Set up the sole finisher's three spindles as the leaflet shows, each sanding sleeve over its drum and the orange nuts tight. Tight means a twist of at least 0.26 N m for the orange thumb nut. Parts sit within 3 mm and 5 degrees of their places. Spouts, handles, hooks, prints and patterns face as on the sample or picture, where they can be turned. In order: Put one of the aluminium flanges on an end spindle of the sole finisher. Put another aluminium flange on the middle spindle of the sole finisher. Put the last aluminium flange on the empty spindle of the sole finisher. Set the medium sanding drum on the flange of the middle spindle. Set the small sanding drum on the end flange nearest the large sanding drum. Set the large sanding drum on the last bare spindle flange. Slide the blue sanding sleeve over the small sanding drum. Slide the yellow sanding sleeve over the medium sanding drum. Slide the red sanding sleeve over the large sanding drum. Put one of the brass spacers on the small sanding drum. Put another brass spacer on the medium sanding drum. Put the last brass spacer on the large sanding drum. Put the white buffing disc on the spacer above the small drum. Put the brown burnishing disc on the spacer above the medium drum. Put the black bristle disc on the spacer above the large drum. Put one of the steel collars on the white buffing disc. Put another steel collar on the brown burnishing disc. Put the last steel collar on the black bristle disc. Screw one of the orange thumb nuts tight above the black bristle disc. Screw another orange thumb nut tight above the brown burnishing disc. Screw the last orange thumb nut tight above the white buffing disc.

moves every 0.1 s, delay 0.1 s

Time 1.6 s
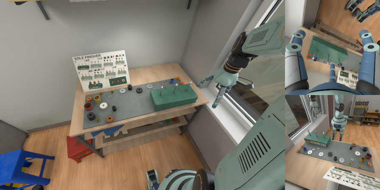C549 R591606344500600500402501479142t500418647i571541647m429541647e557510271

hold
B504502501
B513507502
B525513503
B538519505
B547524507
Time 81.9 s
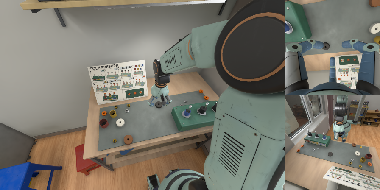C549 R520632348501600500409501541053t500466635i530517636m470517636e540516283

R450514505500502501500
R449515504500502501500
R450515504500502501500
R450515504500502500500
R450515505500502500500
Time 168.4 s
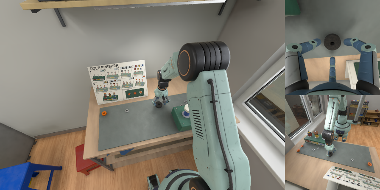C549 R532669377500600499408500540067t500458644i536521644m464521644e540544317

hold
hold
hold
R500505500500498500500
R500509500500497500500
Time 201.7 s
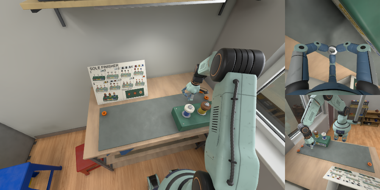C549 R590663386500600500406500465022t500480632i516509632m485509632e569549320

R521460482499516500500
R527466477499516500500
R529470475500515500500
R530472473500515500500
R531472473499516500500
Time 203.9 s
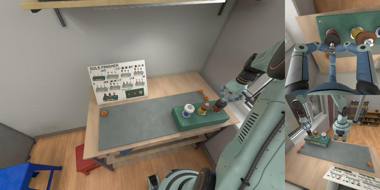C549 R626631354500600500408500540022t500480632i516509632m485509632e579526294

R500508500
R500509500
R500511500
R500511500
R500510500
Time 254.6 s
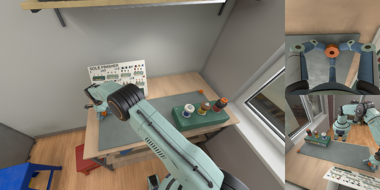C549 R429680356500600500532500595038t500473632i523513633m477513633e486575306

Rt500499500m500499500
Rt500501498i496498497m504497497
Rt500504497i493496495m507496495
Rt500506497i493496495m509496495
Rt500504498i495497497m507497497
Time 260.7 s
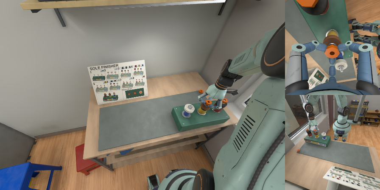C549 R599635349500600500438500422030t500476631i519511632m480511632e566519289

Rt500505498i494495496m506496497
Ri493494496m507495497
R500502500500504500500t500506498m508495496
R500502500500522500500
R500502501500541500500
R500502501500550500500
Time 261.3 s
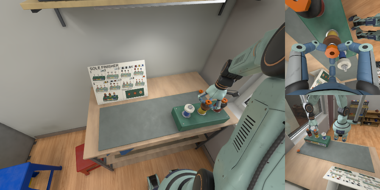C549 R599635349500600500422500437030t500476631i520510632m481511632e566519289

R500502501499553500500
R500502501499554500500
R500502500500554500500
R500502500500553500500
R500502500499553500500
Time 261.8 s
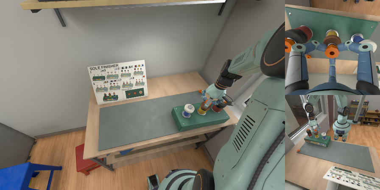C549 R599635349500600501404500529030t500476631i520510632m481511632e566519289

R500502500499554500500
R500502500500553500500
R500502500500553500500
R500502500500553500500
R500502500500553500500
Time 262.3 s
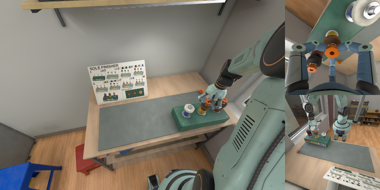C549 R599635350501600500471500596030t500476631i520510632m481511632e566519289

R500502499500554500500
R500502499500553500500
R500502500500554500500
R500502500500553500500
R500502499500553500500
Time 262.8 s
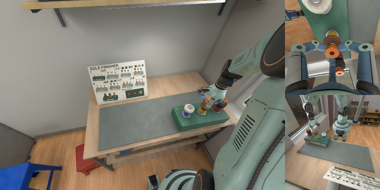C549 R600635349500600500564500577030t500476631i520510632m481511632e566519289

R499502500500553500500i492496496m506494497
R499502500500553500500
R499502500500554500500
R499502500500553500500
R499502500500553500500
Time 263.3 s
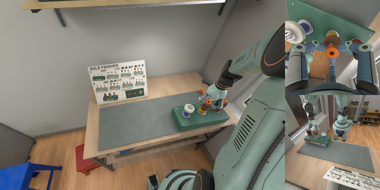C549 R599635349500600500599500489030t500476631i519511632m480510632e566519289

R499502500500553500500
R499502500500554500500
R499502500499553500500
R499502500499553500500
R499502500500554500500
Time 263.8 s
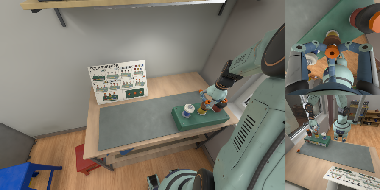C549 R599635349500600500547500412030t500476631i519511632m480510632e566519289

R499502500500554500500
R499502501499549500500t500504498i495496497m506496497
R499502501499531500500t500502499i498499499m502499499
R500502500500512500500t500499500i501501500m499500500
Rt500497500i502502500m497501500
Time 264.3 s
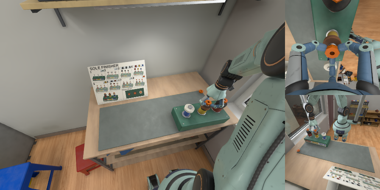C549 R599635349500600500473500404031t500476631i520511632m480511632e566519289

Rt500495501i504503500m495502500
Rt500494501i505503500m494503500
Rt500496501i504503501m496503501
Rt500499501
Ri501501501
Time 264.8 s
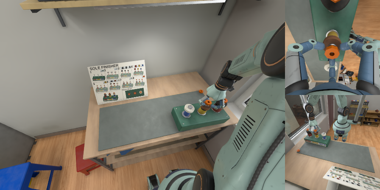C549 R599636349500600500472500404044t500469633i525515632m474514633e566519289

Rt500501500
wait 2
R500500500500477500500
R500500500500454500500
R500500500500445500500
R500500500500445500500
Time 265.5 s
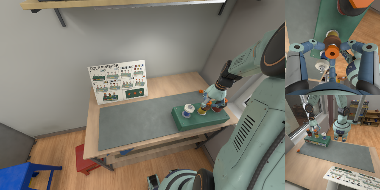C549 R599636349500600500516500401044t500470633i526515633m474514633e566519289

R500499500500445500500
R500499500501445500500
R500500501501445500500
R500500500500445500500
R500500500500444500500
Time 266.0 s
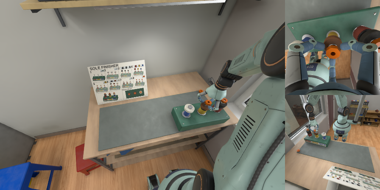C549 R599636349500600500593500463044t500470633i526515633m474514633e566519289

R500500500500444500500
R501500500500445500500
R500499500500444500500
R500499500500444501500
R500500500500445500500
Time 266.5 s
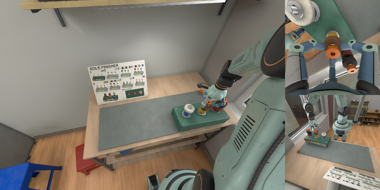C549 R599635349500600500579500561044t500470633i526515633m474514633e566519289

R500500501500444500500
R500500501500445500500
R500500500500444500500
R500500499500444500500
R500499500500445500500
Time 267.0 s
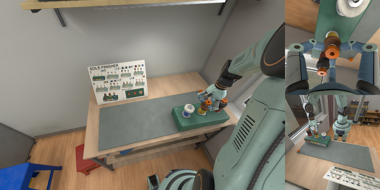C549 R599635349500600500487500599044t500470633i526515633m474514633e566519289

R500499500500444500500
R500500500500445500500
R500500500500445500500
R500500500500444500500
R500500500500444500500
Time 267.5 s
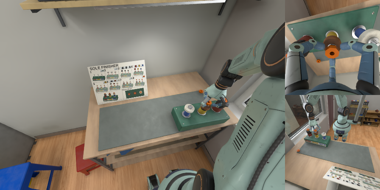C549 R599635349500600500408500539044t500470633i526515633m474514633e566519289

R500500500500445500500
R500499501500445500500t500501500i499499500m501500500
R500499501500445500500t500504499i496498498m504498498
R500500500500449501500t500501500i500499500m501500500
R500500499500468501500t500503499i497498498m504498498
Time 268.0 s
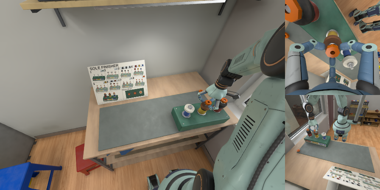C549 R599635349500600500419500441040t500472632i524514632m476514632e566519289

Rt500499500i500500501m500500501
R500500500500498500500t500503499i496498499m504498499
Rt500504501i497499501m503498501
Ri496498501m504498501
Rt500503501i501501501m503498501
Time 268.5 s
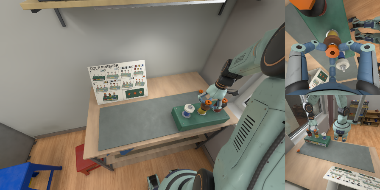C549 R599635349500600500432500427033t500475632i522513632m479512632e566519289

Rt500499500i500499500m501500500
Rt500501499i496497498m503498498
Rt500504497i492495496m506496496
hold
Rt500505498
Rm506497497
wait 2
R500500501500523500500
R500500501500546499500
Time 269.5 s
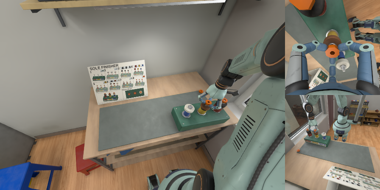C549 R599635349500600500429500429030t500477632i521512632m481511632e566519289

R500500501500556499500
R500500501500555500500t500505498i491496496m507495496
R500500501500556500500t500506497i490495495
R500500500500555500500m508494495
R500500500500556500500
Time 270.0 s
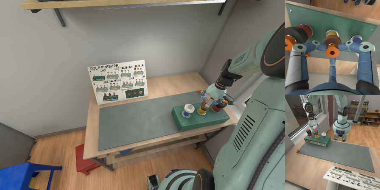C549 R599635349500600500403500524030t500477632i521511632m482511632e566519289

R500500501500555500500
R500500501499556500500
R501500500499556500500
R501500500500556500500
R500500500500556500500
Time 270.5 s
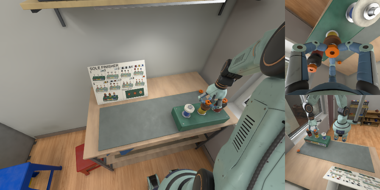C549 R599635349500600500471500596030t500476632i521511632m482511632e566519289

R500500500500555500500
R500500500500555500500
R500500500500556500500
R500500500500556500500
R500500500500556500500
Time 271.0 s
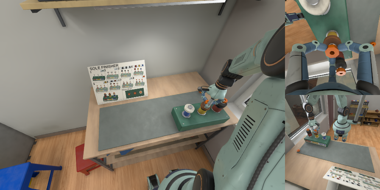C549 R599635349500600500568500574030t500476632i520511632m481510632e566519289

R500500500500556500500
R500500500499556500500
R500500500499556500500
R500500500500556499500
R500500500500556499500
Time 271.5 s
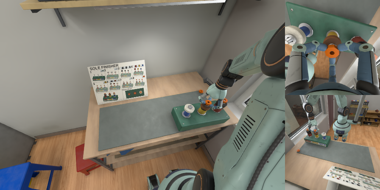C549 R599635349500600500598500479030t500476632i520511632m481510632e566519289

R500500501500555500500
R500500501500556500500
R500500501500556500500
R499500501500556500500
R500500501499555500500
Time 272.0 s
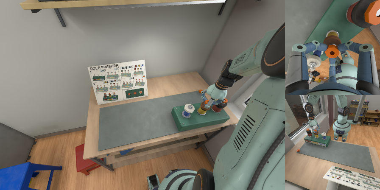C549 R599635349500600500531500405030t500477632i520512632m481511632e566519289

R500500501499552500500t500505498i493496497m506496497
R500500501500532500500t500502499i498499499m502498499
Rt500499500i501500500m499500500
Rt500496500i502501500m497501500
Rt500494500i504502499m496502499
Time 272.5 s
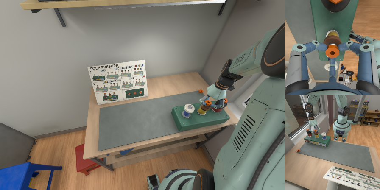C549 R599635349500600500472500404033t500475632i522513633m480512633e566519289

Rt500494500i505503500m494503500
Rt500497500
Ri502501500m497502500
Rm499501500
hold
hold
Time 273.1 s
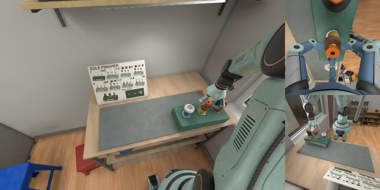C549 R599635349500600500472500404044t500470632i526515632m474515632e566519289

hold
R500500500500477500500
R500500500500454500500
R500500500500445500500
R500500500500444500500
R500500500500445500500
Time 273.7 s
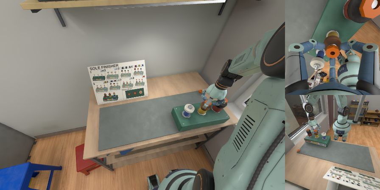C549 R599635349500600500535500407044t500470632i526515632m474515632e566519289

R500500500501445500500
R500500500501445500500
R500500499500445500500
R500500500500445500500
R500500500500445501500
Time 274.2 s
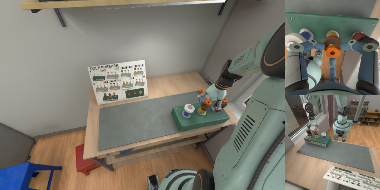C549 R599635349500600500599500483044t500470632i526515632m474515632e566519289

R500500500500444500500
R500500500500445500500
R500500500500445500500
R500500500500445500500
R500500500500445500500
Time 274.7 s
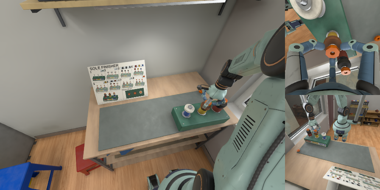C549 R599635349500600500565500576044t500470632i526515632m474515632e566519289

R500500500500444500500
R500500500500445500500
R500500500500445500500
R500500500500444500500
R500500500500444500500
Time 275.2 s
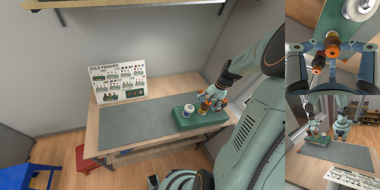C549 R599635349500600500467500595044t500470632i526515632m474515632e566519289

R500500500500444500500
R500500500500444500500
R500500500500445500500
R500500500500444500500
R500500500500445500500
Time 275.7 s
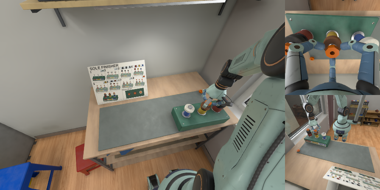C549 R599635349500600500402500519044t500470632i526515632m474515632e566519289

R500500500500445500500t500501500
R500500500500445500500t500503499i497498499m503498499
R500500500500448500500t500502500i498499500m502499500
R500500500500468500500t500503499i497498499m503498499
R500500500500488500500t500500501i501500501m500500501
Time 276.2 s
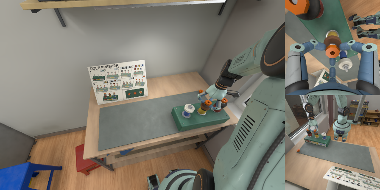C549 R599635349500600500429500430040t500472632i524514632m476514632e566519289

Rt500502500i497498499m503498499
Rt500503501i497498501m503498501
Rt500504500m504498500
Rt500504500i497498501m504498501
Rt500498500i496498500m504498500
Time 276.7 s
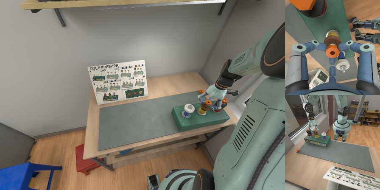C549 R599635349500600500432500427033t500476633i521512633m479512633e566519289

Rt500500499i498499499m501499499
Rt500503498i495497497m505497497
Rt500506497i493496495m507496495
Rt500505498i494497496m506497496
hold
Ri495497497
Rm505497497
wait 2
R500500500500523500500
R500500500500546500500
R500500500500556500500
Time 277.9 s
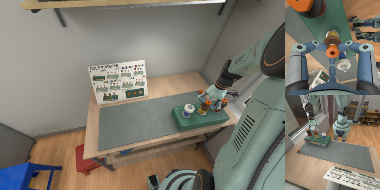C549 R599635349500600500423500436030t500476632i520511632m480511632e566519289

R500500500500556500500i493496496m507496496
R500500500500555500500t500505498i492496496
R500500500500555500500t500505497i492496495m508495495
R500500500500556500500
R500500500500556500500
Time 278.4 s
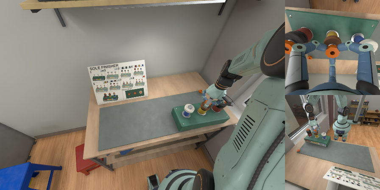C549 R599635349500600500406500533030t500476632i520511632m481511632e566519289

R500499500500556500500i492496496
R500499500500556500500
R500500500500556500500
R500499500500556500500
R500499500500556500500
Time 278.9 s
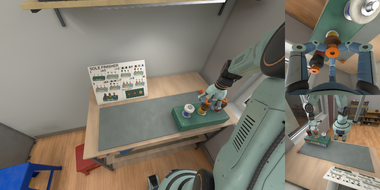C549 R599636349501600500481500598030t500476632i520511632m481511632e566519289

R500500500500556500500
R500500500500555500500
R500499500500555500500
R500499500500556500500
R500500500500556500500
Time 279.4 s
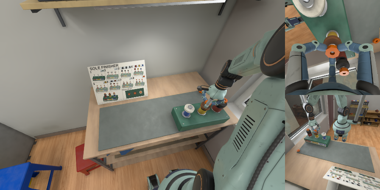C549 R599636349500600500575500566030t500476632i520511632m481510632e566519289

R500500500500556500500
R500499500500556500500
R500499500500556500500
R500500500500555500500
R500499500500555500500
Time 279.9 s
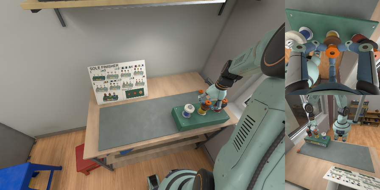C549 R599636349500600500595500468030t500476632i520511632m480510632e566519289

R500499501499556500500
R500500501499555500500
R500500500500556500500
R500499500500556500500
R500499500499552500500t500504499i494496497m506497497
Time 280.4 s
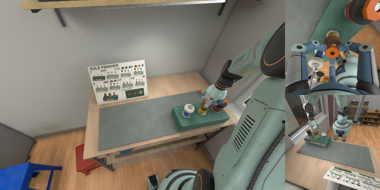C549 R599636349500600500521500402030t500476632i520511632m480510632e566519289

R500500500499533500500t500501499i498499499m502499499
R500499500500512500500t500499500i501501500m499500500
Rt500497500i503502500m497501500
Rt500495500i504503500m496502500
Rt500494501i505503500m495503500
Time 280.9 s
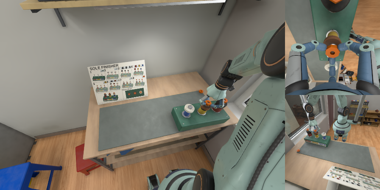C549 R599635349500600500472500404033t500475632i521512632m479511632e566519289

Rt500497500i503502500
hold
hold
Rm500501500
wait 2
R500501500500477500500
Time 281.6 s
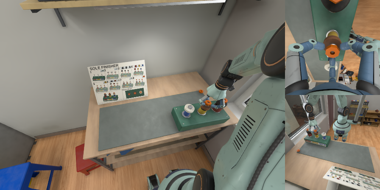C549 R599635349500600500472500404043t500470632i525514632m474515632e566519289

R500501500500454500500
R500500500500444500500
R500500500501444500500
R500500500501445500500
R500500500500445500500
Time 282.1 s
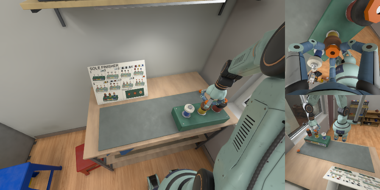C549 R599636349500600500545500411043t500470632i525514632m474515632e566519289

R500500500500445500500
R500500500500445500500
R500500500500444500500
R500500500500444500500
R501500500500445501500
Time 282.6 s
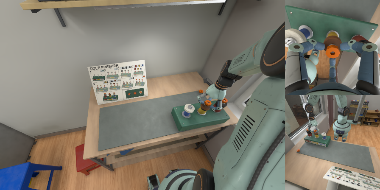C549 R599636349500600500600500494043t500470632i525514632m474515632e566519289

R500500500500445501500
R500500500500445500500
R500500500500444500500
R500500500500445500500
R500500500500444500500
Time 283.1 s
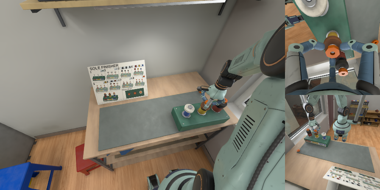C549 R599636349500600500556500583043t500470632i525514632m474515632e566519289

R500500500500444500500
R500500500500444501500
R500501500500444501500
R500501500501445500500
R500500500501445500500
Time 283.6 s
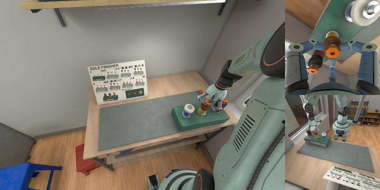C549 R599636349500600500457500590043t500470632i525514632m474515632e566519289

R500499500500444500500
R500500500500444500500
R500501500500445500500
R500500500500444500500
R500500500500444500500t500501500
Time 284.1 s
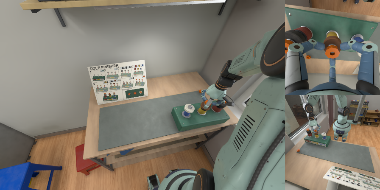C549 R599636349500600500400500509043t500470632i525514632m474515632e566519289

R500500500501445500500t500505499i495497498m505497498
R500500500501449500500t500503500i498499500m502499500
R500500500500467500500t500506498i493496497m507496497
Rt500499501i500500501m500500501
R500500500500498500500i501501501
